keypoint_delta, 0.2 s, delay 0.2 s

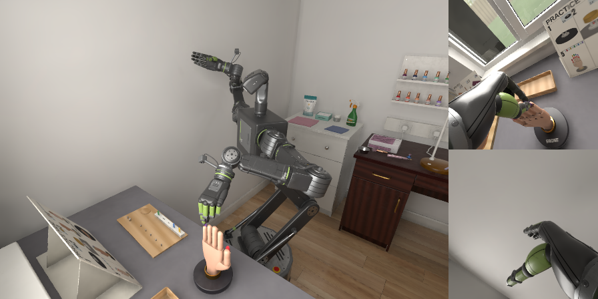R -131 116 1457, -74 -27 -61, -60 -14 79, 96, tips 15 -12 123, 21 106 124, 4 106 125, -13 107 122, -28 104 102. L -56 553 652, -12 98 -18, 44 21 87, 0, tips 15 -39 124, 16 -53 125, 6 -45 63, -10 -42 56, -22 -42 51. Base. Camera 789, 0 42 91, 100 -1 0

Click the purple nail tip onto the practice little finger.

R500500500500500500500500500 L500507500t501491497i501508497m500500500r500500500l500500500 B500500500
